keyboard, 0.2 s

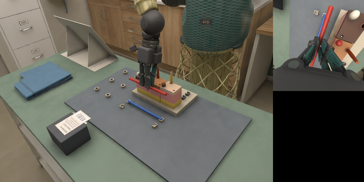R -6 472 715, -17 97 -17, 68 24 70, 11. Base. Camera 618, -6 58 81, 100 10 0

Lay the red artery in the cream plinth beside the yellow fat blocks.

> d20 r33 w21 x11
